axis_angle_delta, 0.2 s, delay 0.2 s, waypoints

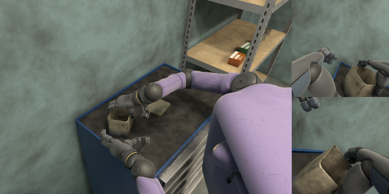R 517 -341 88, 16 -23 -96, 96 -19 21, 83, tips 17 -9 104, 26 92 106, 7 92 106. L 511 -193 120, -16 -90 -41, -98 19 -3, 83, tips 17 28 93, 26 -109 95, 7 -109 95. Camera 486 367 783, -8 -76 -65, -100 7 3

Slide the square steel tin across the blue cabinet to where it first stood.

right position: 0.3 -0.8 0.0; rotation: 0.02 -0.01 1.00 5.2; gripper: 7.0; thumb: 0.0 1.8 0.3; index: 0.0 -1.9 0.2; middle: 0.0 -1.1 0.2
left position: 0.0 0.0 0.0; rotation: 0.68 0.73 0.05 0.5; thumb: 0.0 0.0 0.0; index: 0.0 0.0 0.1; middle: 0.0 -0.1 -0.1
